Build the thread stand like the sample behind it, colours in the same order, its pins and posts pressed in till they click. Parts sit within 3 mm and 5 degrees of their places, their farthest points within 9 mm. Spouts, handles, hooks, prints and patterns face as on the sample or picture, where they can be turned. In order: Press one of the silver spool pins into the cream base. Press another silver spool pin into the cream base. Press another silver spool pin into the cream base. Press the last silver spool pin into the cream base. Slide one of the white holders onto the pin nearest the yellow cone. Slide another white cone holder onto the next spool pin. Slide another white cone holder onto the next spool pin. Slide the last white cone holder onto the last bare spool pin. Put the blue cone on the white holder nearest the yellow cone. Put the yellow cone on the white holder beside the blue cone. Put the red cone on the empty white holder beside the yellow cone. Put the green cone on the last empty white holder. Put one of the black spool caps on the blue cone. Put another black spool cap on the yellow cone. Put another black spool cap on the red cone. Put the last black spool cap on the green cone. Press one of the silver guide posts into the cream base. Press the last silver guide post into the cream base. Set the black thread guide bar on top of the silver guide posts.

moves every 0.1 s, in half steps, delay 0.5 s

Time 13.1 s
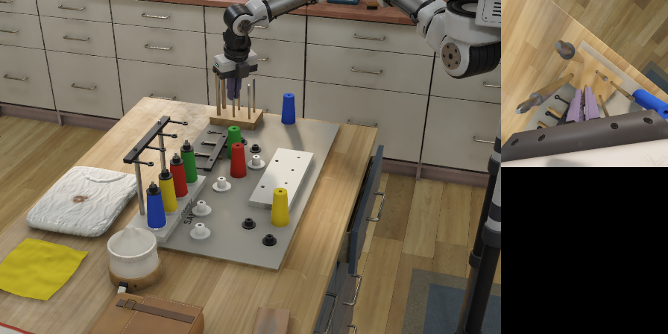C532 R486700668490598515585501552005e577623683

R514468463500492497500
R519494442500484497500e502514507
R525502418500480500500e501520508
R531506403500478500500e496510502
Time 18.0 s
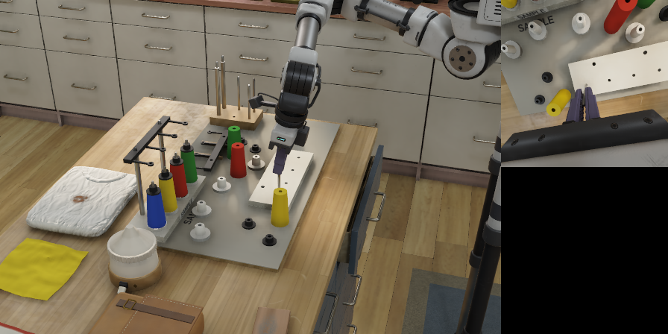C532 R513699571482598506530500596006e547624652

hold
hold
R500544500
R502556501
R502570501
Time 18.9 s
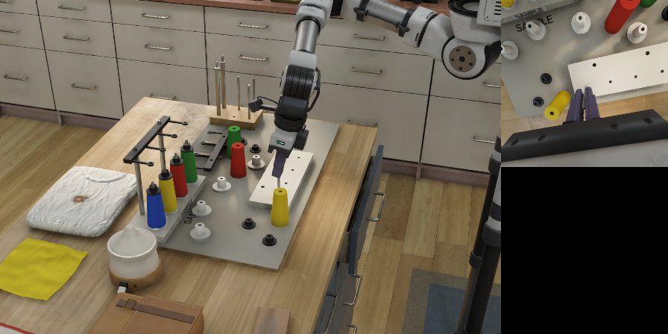C532 R513701571482598506530499595006e546625652

hold
R500510500
R500520500
R500528500
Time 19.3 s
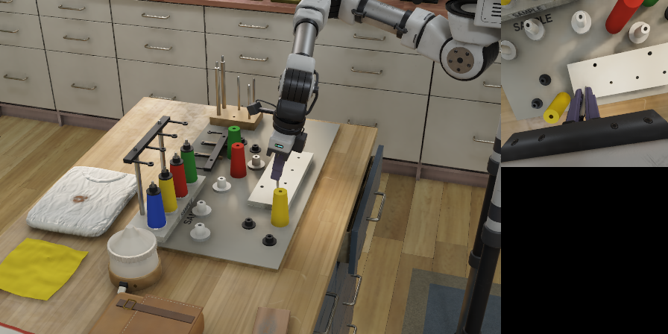C532 R512703571483598507530499596006e546625652

R499536502
R497542500
R497552500
R497562500
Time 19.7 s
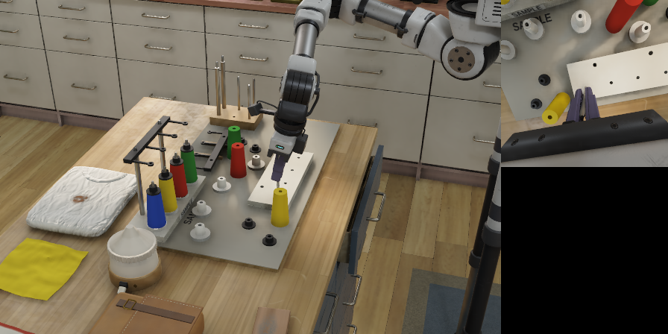C532 R513704571482598506530499596005e546626652

R497560500
R499552502
hold
hold
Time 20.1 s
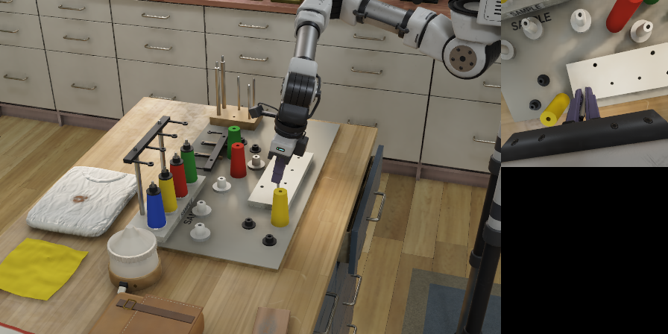C532 R513705571481598507530499596006e546627652

R497544500
R497548500
hold
R496506499500500500500
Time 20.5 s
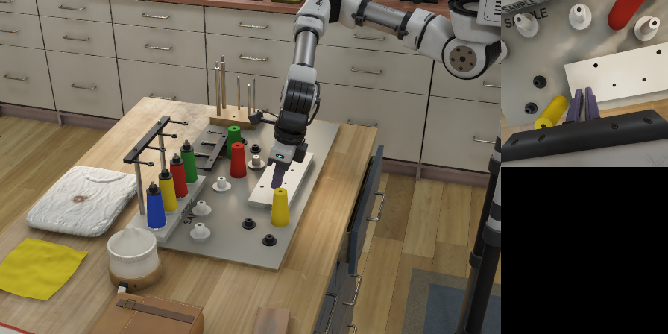C532 R512709571481598507530499596006e545629651

hold
hold
R496506499499500502500
hold
hold
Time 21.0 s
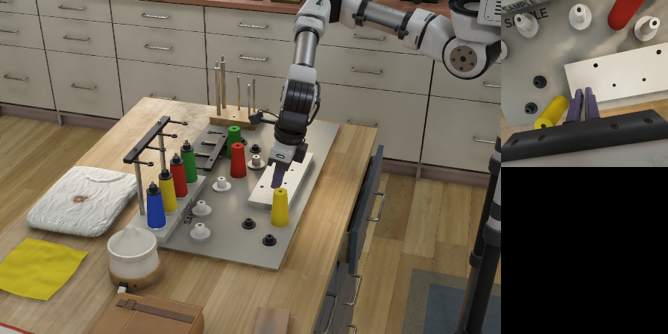C532 R512709571481598507530499596005e545628651

R496504499
R496502499
hold
hold
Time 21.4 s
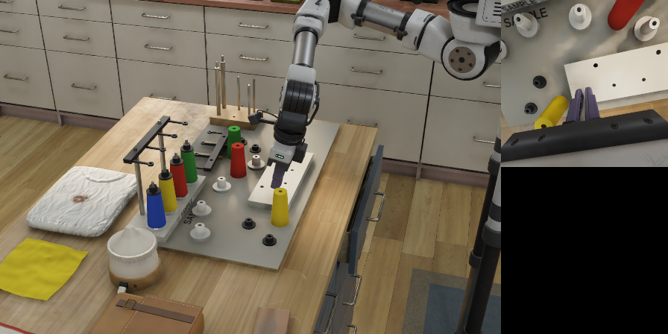C532 R512709571482598507530498596005e545628651

R496502499499500502528
hold
hold
hold
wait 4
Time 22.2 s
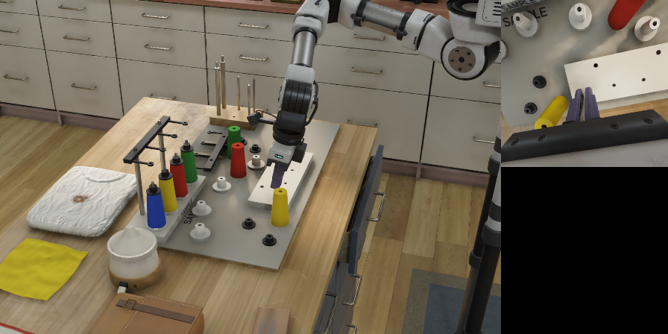C532 R512709571482598507529498596006e545628651

hold
hold
R500486500
R500466500
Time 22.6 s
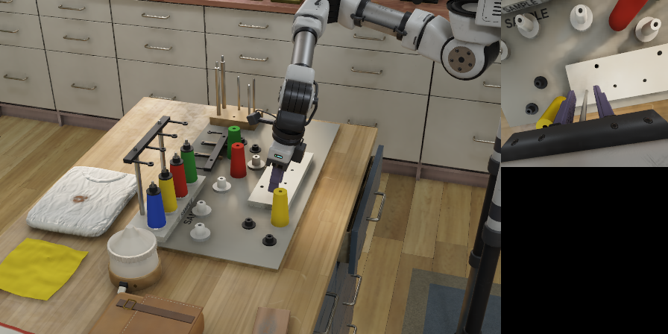C532 R512709571482598507529499596033e545628651

R500436500
R499414502
R497402510
R495404524
R494428534500502500500
R492456540500504500500
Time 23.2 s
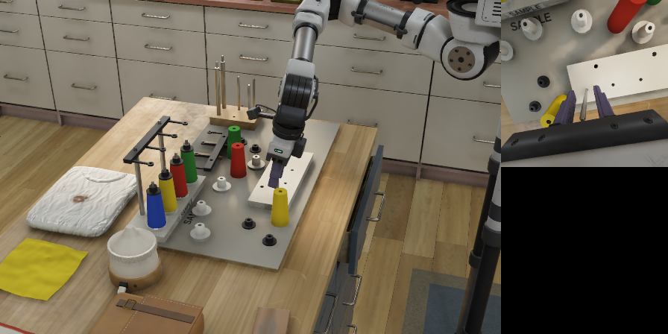C532 R512702571481598507529499596033e546625652

R492478547500514500500
R489486554500522500500
R487496573500528500500
R484504593498530499500
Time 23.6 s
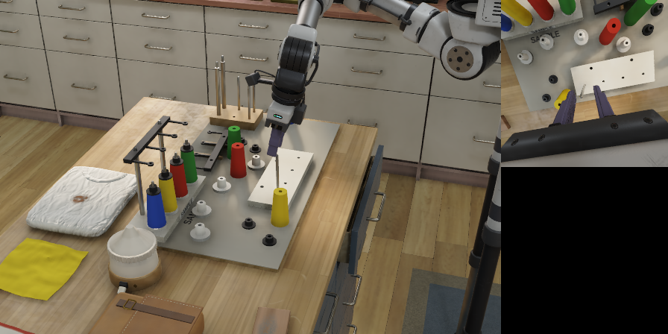C532 R511683575481598507530499595033e552615656

R482510605498530499500
R481512607500530500500e547514554
R480512605500530500500
R480512605500530500500
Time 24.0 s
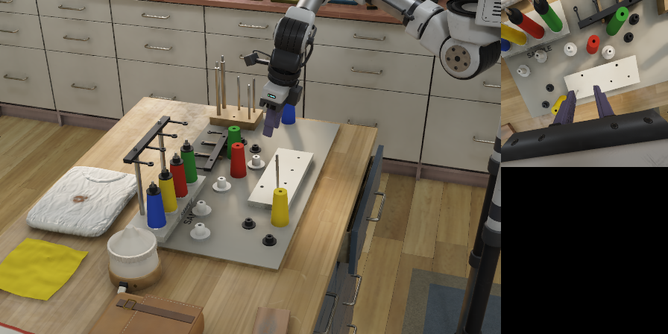C532 R509679585482598509540499592033e556614660

R481512607500528500500
R481512607500528500500
R481512607500530500500
R481510607500530500500
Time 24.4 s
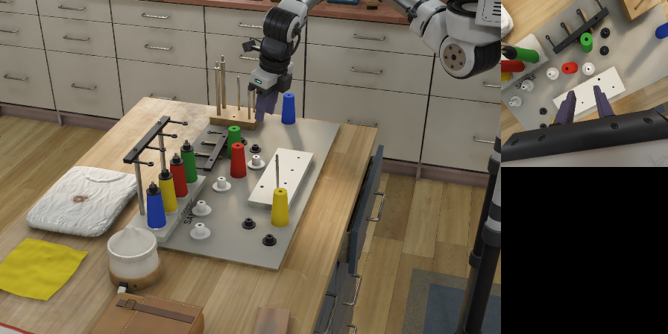C532 R506681606485598511559500581033e566615671

R481510604500528500500
R481510604500528500500
R482510602500528500500
R483510598500526500500
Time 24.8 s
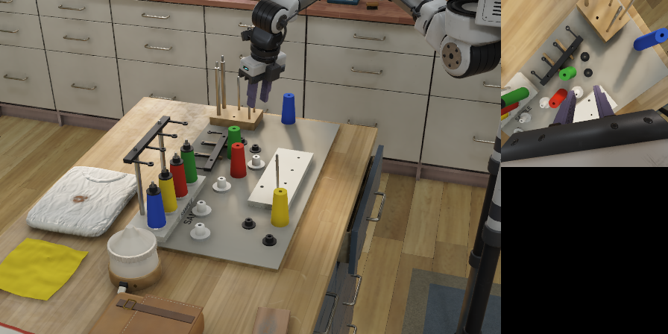C532 R502684629488598514575500567033e575617680

R487508576500520500500
R491506548500514500500
R496502522
hold
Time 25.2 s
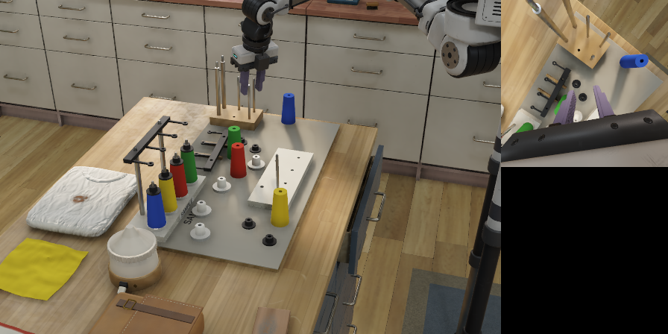C532 R498686653491598515588500547033e583620685

hold
hold
R501520498
R503538500
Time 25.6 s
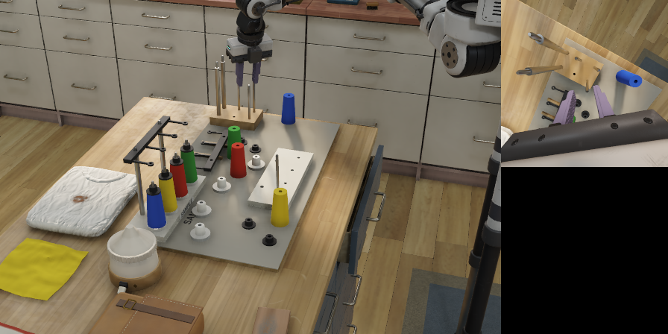C532 R496687665493599516593500537033e585621686

R503552500
R501552498
R501542498
R500526500
hold
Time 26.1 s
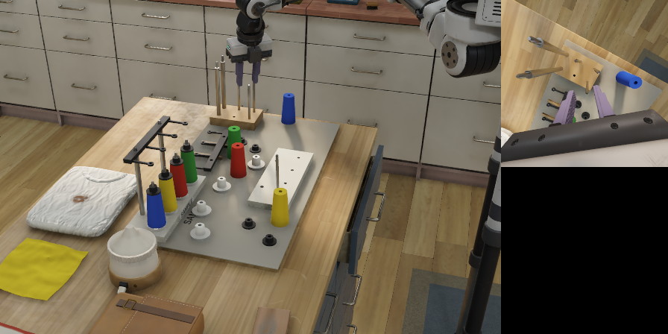C532 R497690665493599516593500537033e584623687

hold
R500500500
R500500500500500500467
hold
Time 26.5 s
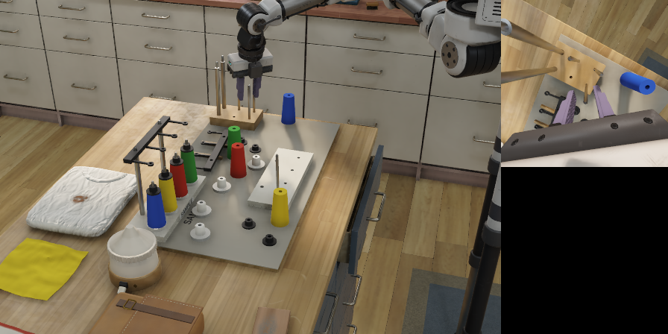C532 R497699665493598516593500537033e584627687

hold
hold
hold
hold
hold
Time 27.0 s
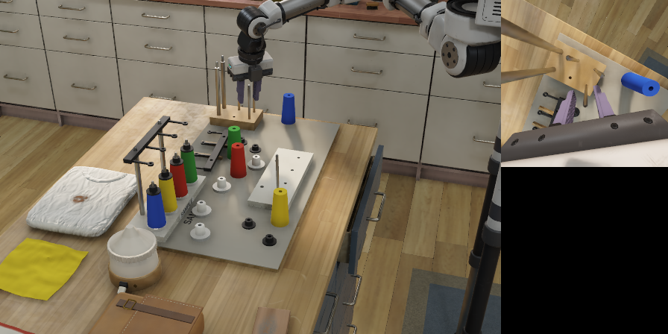C532 R497700665493598516593500537033e584627687

hold
R497484500
R498462499
R503434487500494503500
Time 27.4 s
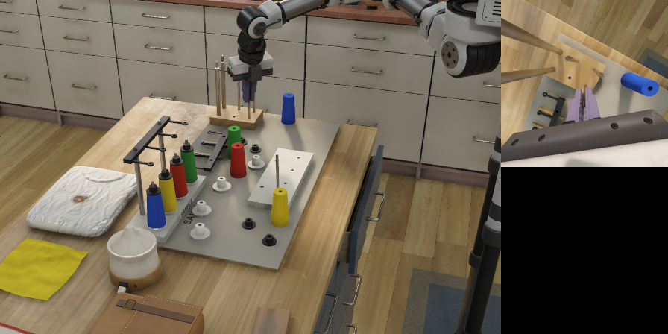C532 R497700665494599516593500537006e584627687

R506422472500486503500
R515440448499474502500
R521472433500466500500
R523496424500462500500e500502500
R523504424498460499500
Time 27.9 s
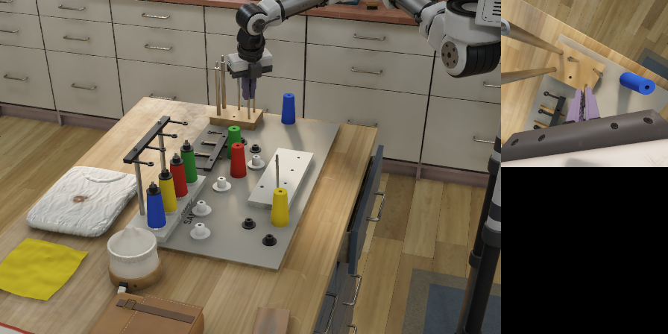C532 R497695665494599516593499537005e584623687

R524508423498460499500
R524508423500462500500
R524508423500462500500
R524508423498460499500
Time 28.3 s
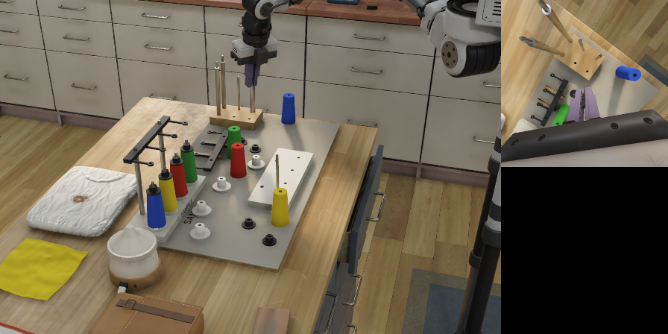C532 R499685655490598515585501552005e586619686

R524508423498460499500
R524508423500462500500
R524508423500462500500
R524508423500460500500
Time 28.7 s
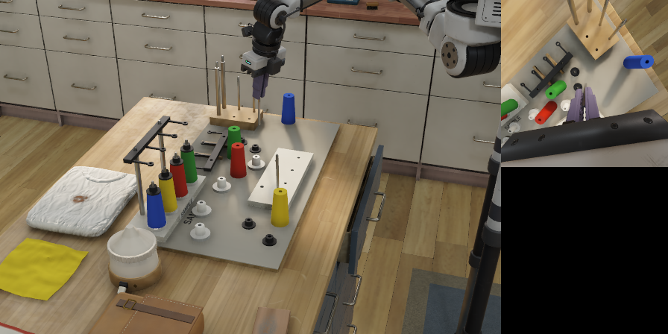C532 R504686639486598512567501574005e584620686

R524508423498460499500
R523508424498462499500
R523508424500462500500
R524508423500462500500
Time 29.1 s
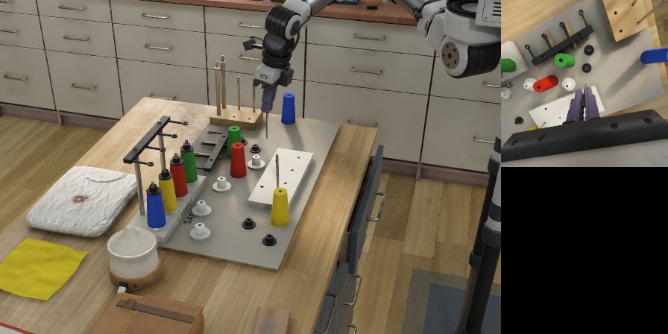C532 R509688623484598508544500590005e580621684

R524508423500460500500
R524506425500462500500
R519506442499470502500
R512504461497480500500
